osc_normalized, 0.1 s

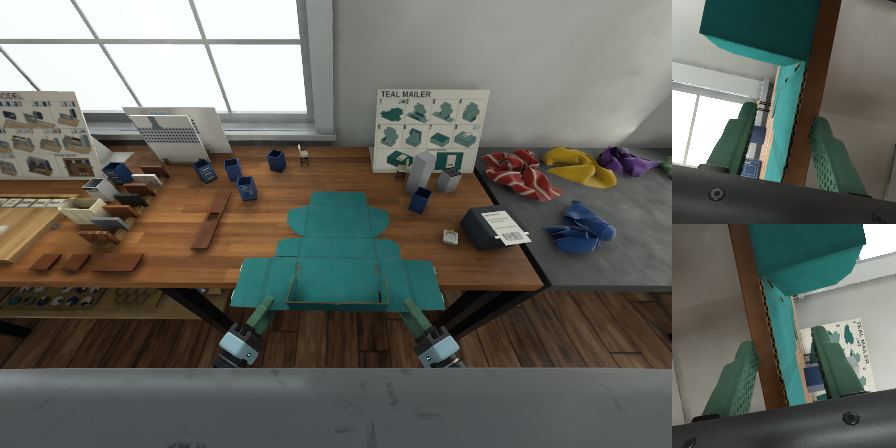R 359 -173 806, 90 44 -1, 1 0 100, 44. L 365 160 807, 89 -46 0, 0 0 -100, 44. Base. Head 0 50. Camera 165 0 1361, 64 0 -77, 0 -100 0

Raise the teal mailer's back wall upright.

[0.000, 0.000, 0.000, 0.000, 0.000, 0.000, 0.19, 0.007, 0.001, 0.004, 0.000, 0.000, 0.000, 0.20, 0.000, 0.000, 0.000, 0.000, 0.000]
